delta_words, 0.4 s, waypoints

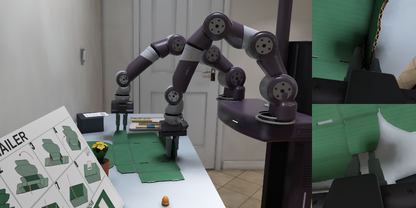R -151 360 1253, -4 100 0, -98 -4 -18, 19. L 65 391 1031, -1 100 1, 98 1 18, 13. Base. Camera 413, 0 19 98, 100 -1 0

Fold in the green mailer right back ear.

R right 10 up 10 near 57 tipnear 2 tipleft 4 open 1 L right 1 down 11 cw 1 close 13 B500500500
